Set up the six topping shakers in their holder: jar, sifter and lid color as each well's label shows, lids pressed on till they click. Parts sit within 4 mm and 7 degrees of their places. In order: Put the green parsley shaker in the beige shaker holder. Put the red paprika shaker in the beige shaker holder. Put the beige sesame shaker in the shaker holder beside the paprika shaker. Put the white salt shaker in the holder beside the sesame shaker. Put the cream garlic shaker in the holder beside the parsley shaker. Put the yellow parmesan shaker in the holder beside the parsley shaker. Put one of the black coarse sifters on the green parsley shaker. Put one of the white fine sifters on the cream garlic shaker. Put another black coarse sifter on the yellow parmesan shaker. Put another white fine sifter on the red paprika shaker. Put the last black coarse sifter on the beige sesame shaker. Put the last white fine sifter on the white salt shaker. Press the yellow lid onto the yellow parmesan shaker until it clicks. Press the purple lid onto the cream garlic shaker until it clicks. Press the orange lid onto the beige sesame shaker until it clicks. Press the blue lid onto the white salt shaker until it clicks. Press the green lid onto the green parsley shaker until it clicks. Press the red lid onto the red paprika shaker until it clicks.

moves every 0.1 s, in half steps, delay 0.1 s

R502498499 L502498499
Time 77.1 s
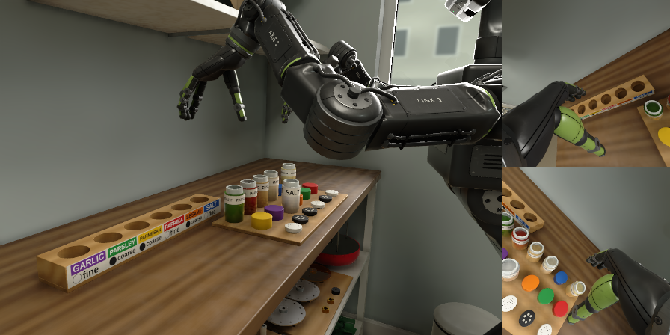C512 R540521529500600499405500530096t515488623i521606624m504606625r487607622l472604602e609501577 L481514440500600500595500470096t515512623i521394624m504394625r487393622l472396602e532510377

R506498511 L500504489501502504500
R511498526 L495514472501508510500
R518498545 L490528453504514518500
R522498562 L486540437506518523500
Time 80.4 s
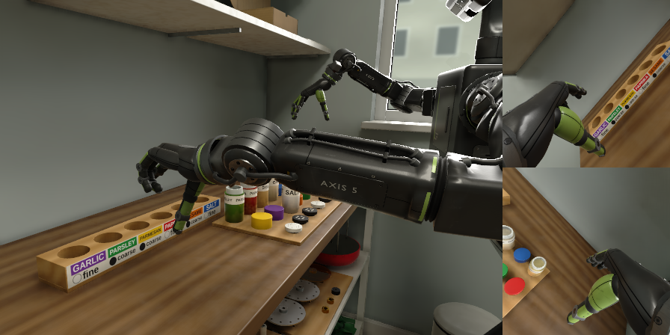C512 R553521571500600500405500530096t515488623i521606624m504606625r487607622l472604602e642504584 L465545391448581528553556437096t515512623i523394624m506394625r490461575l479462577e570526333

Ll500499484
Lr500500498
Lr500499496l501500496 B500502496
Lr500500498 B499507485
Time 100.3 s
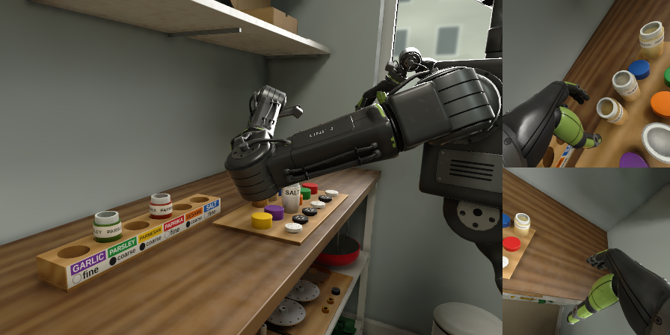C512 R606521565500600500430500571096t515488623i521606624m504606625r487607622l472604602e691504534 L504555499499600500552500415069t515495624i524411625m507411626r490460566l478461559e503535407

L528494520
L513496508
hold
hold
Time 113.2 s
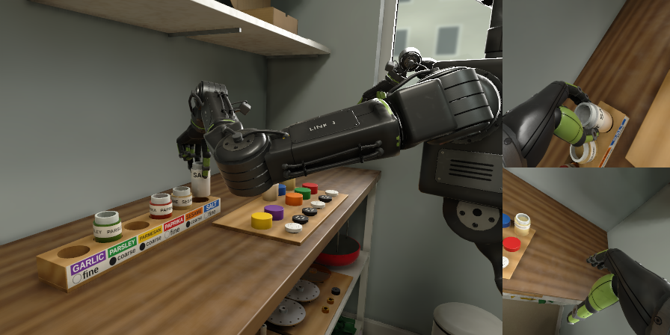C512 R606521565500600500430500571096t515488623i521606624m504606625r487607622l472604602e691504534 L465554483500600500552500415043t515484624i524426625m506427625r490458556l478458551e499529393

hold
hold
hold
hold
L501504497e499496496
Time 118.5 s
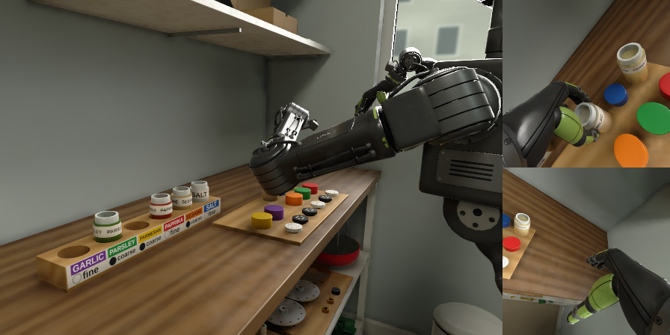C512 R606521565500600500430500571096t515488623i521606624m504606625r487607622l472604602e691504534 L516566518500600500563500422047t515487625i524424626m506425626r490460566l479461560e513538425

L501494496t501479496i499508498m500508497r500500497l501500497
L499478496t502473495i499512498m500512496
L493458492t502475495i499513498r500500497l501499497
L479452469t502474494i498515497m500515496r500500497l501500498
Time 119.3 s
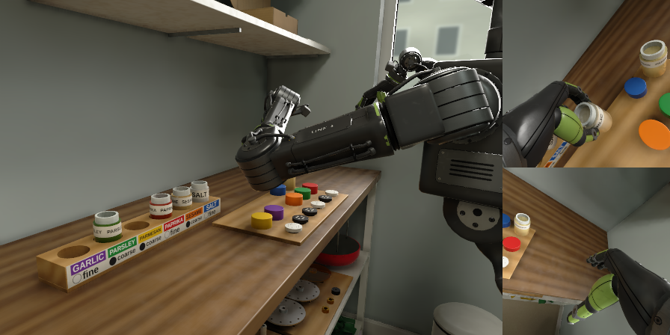C512 R606521565500600500430500571096t515488623i521606624m504606625r487607622l472604602e691504534 L504554503500600501564501423043t516484624i524425625m507426625r491460559l479460554e505533413

L436478419
L438478420
L438478420500498500500r499499499l500499498
L436480421e484480425
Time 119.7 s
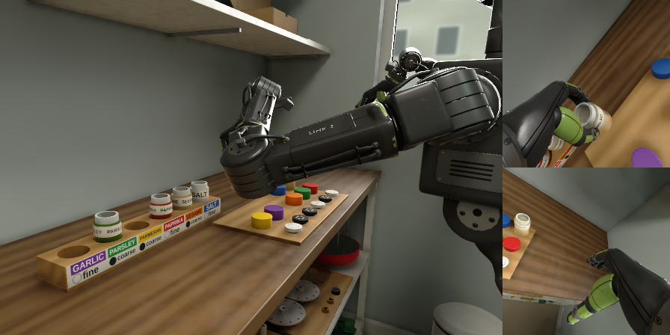C512 R606521565500600500430500571096t515488623i521606624m504606625r487607622l472604602e691504534 L492550488500600501565501424043t516484624i524425625m506426625r491459558l479460552e501532400

L436478419500498500500
L436476419500496500500r500499499
L436480421
L436480421498498501500
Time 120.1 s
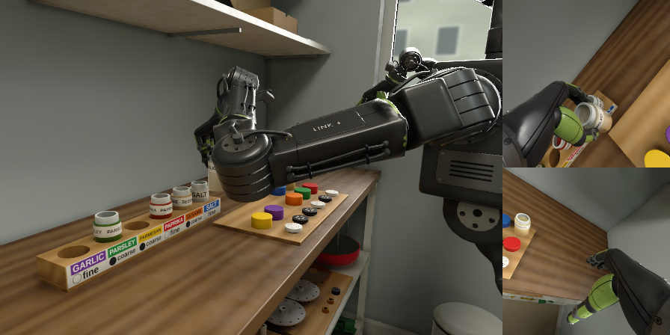C512 R606521565500600500430500571096t515488623i521606624m504606625r487607622l472604602e691504534 L477546470500600501567501426043t516484624i524425625m506426625r490458556l478459551e498529383

L436478419498496501500
L437476418
L438478420500498500500
L439480422500498500500
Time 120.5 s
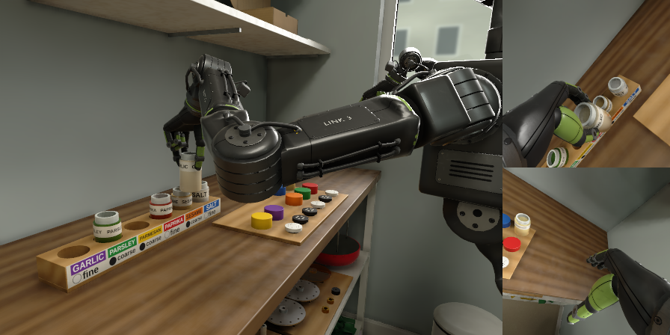C512 R606521564500600500430500571096t515488623i521606624m504606625r487607622l472604602e691504534 L461541450500600500568500427043t516484624i524425625m506426625r490458556l478459551e500523366

L436478421500496500500
L436478421
L439478422500498500500
L438478420
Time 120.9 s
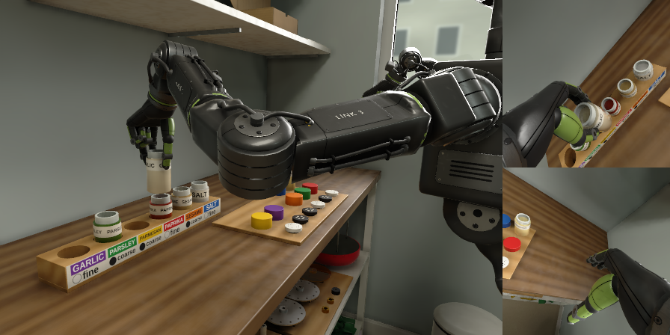C512 R606521564500600500430500571096t515488623i521606624m504606625r487607622l472604602e691504534 L447537433500600500570500428043t516484624i524425625m506426625r490458556l478459551e502519357

L439478422500498500500e507480478
L438478420500496500500
L439482422
L440494426501498502500
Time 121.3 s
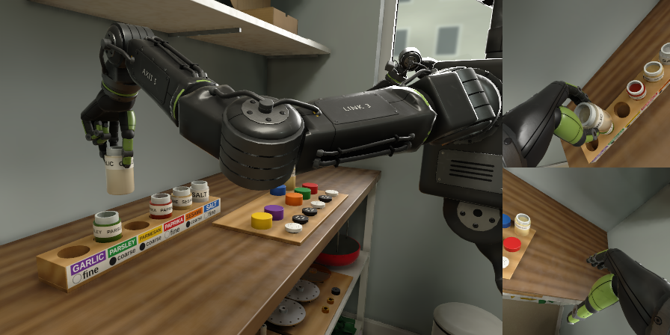C512 R606521564500600500430500571096t515488623i521606624m504606625r487607622l472604602e691504534 L433533415501600500571500430043t516484624i524425625m506426625r490458556l478459551e503515355

L443510429
L454534440498496501500
L468554456
L480564473
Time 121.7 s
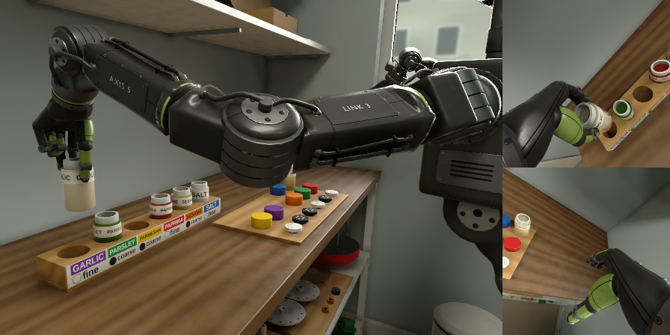C512 R606521564500600500430500571096t515488623i521606624m504606625r487607622l472604602e691504534 L423539403501600500572499431043t516484624i523425625m506426625r490458556l478459551e502515355

L490564484
L498552494
L501534497t500473494r500499499
L502514499
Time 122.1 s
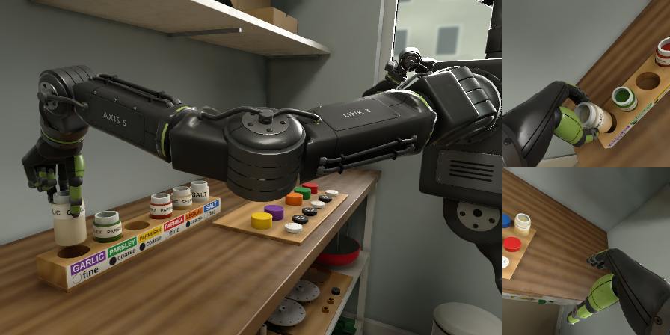C512 R606521564500600500430500571096t515488623i521606624m504606625r487607622l472604602e691504534 L420553400500600500572499431043t515484624i523425625m506426625r490458556l478459551e504519354

L504502501
hold
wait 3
L504494501
L505494502
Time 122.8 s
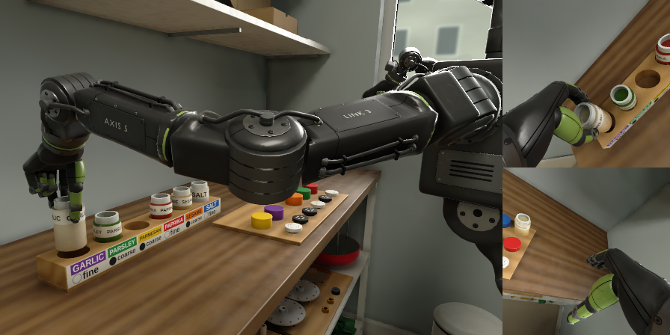C512 R606521564500600500430500571096t515488623i521606624m504606625r487607622l472604602e691504534 L420554400500600500573499431043t515484624i523425625m506426626r490457556l478459551e504520353

hold
hold
hold
L504502499
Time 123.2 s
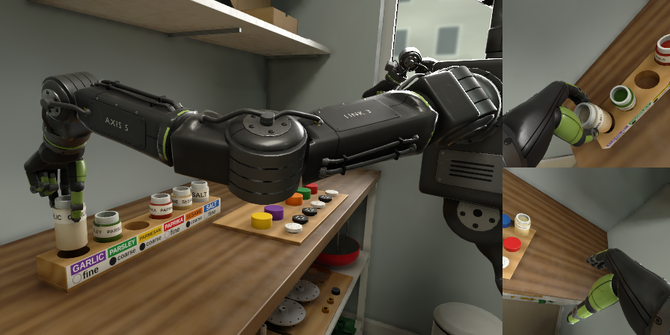C512 R606521564500600500430500571096t515488623i521606624m504606625r487607622l472604602e691504534 L421554401500600500573499431043t514484624i523425625m506426626r490457556l478459551e504519353

L504510501
L504516501
L504520501
L502532499
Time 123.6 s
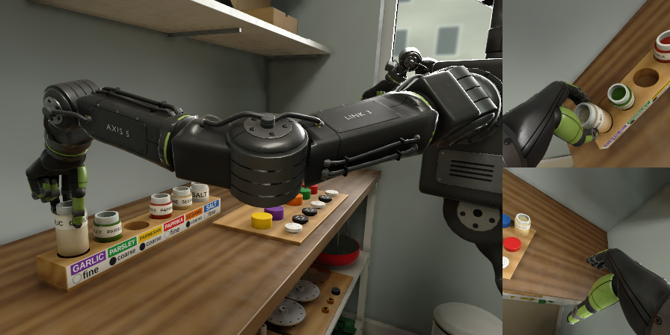C512 R606521564500600500430500571096t515488623i521606624m504606625r487607622l472604602e691504534 L421557401500600500573499431043t514484624i523425625m506426626r490457556l478459551e505520353

L502540499
L502538499
L502526499
L502512499
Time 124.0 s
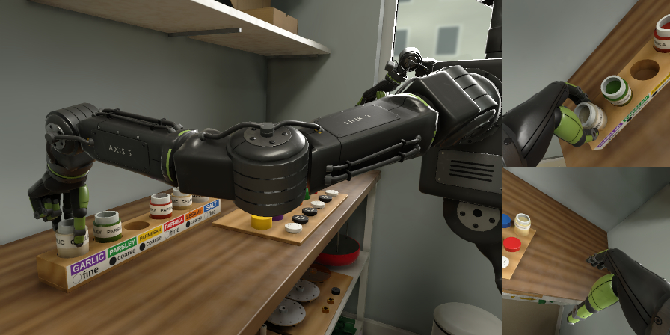C512 R606521564500600500430500571096t515488623i521606624m504606625r487607622l472604602e691504534 L421566401500600500572499431043t514484624i523425625m506426626r490457556l478459551e505523352

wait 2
Lt502480496i499510498m500510497
Lt500493499i500503499m500504499
Lt500501500i500499500m500499500
L504494501t500503500i500497500m500497500
L504490499t500504500i500495500m500495500
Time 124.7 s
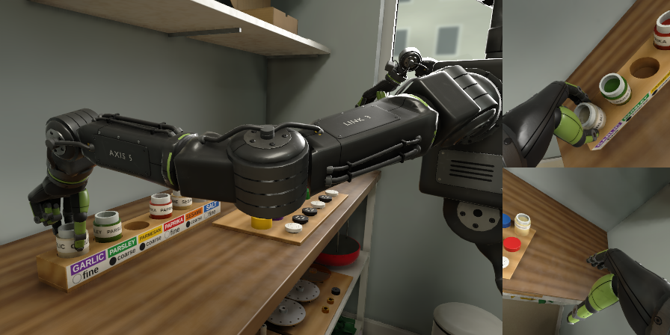C512 R606521564500600500430500571096t515488623i521606624m504606625r487607622l472604602e691504534 L421567401500600500573499431047t514486624i524424625m506425626r490457556l478459551e505523352

L502484499t500512500i500486500m500485500r500502504l500500503
L506470504t500509500i500489500m500488500l500501503
L513456512t500505500r500502507l501502506
L528448531500502500500l500501504
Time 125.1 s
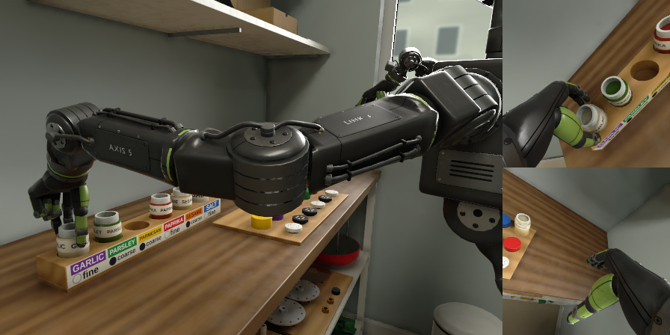C512 R606521564500600500430500571096t515488623i521606624m504606625r487607622l472604602e691504534 L422563401500600500573499431069t514496625i524412625m506412626r490459559l478459553e505522352

L543450551500504500500t501499500m501500500r500500504l500500503e501484491
L556464569500504500500r500500502l500500502e502488493
L562480580500504500500r500500502
L565494583500504500500r500500502
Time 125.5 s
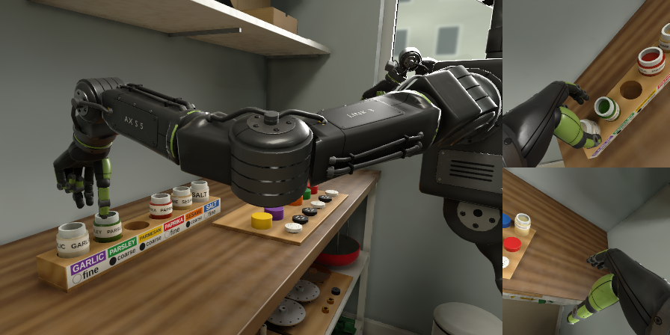C512 R606521564500600500430500571096t515488623i521606624m504606625r487607622l472604602e691504534 L429554412500600500571500430069t515495624i524411625m506411626r490459564l478460557e506519350

L565498583500504500500l500500501
L565498583502504499500
L565498583502504499500
L564500581500506500500l501500501
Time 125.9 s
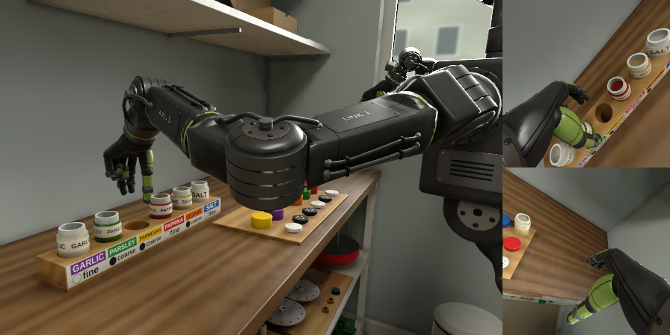C512 R606521564500600500430500571096t515488623i521606624m504606625r487607622l472604602e691504534 L445554433500600500569500427069t515495624i524411625m507411626r490459566l478460559e504523355

L564498581500506500500
L565498583500504500500
L564500581500504500500
L564498581502504499500
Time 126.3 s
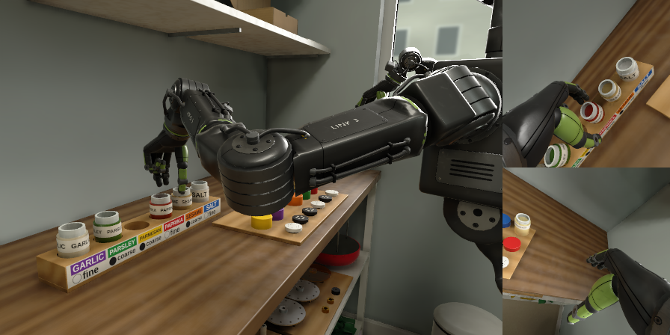C512 R606521564500600500430500571096t515488623i521606624m504606625r487607622l472604602e691504534 L457554449500600499566500425069t515495624i524411625m507411626r490459566l479461560e502527363

L564498581500504500500e490514563
L564498581500504500500
L564500581500506500500
L564500581
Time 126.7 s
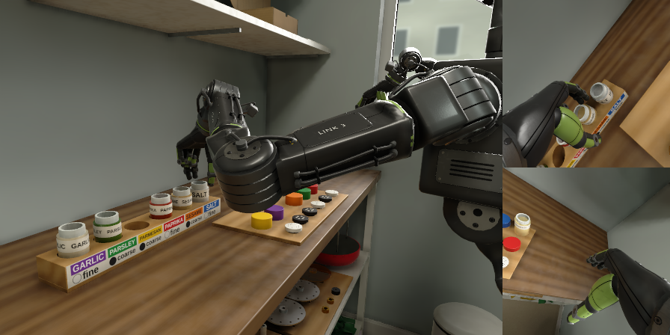C512 R606521565500600500430500571096t515488623i521606624m504606625r487607622l472604602e691504534 L472554468500600500564500423069t515495624i524411625m507411626r490459566l479461560e500531377

L564498581502504499500
L564498581502504499500
L564500581500504500500
L564500581500506500500
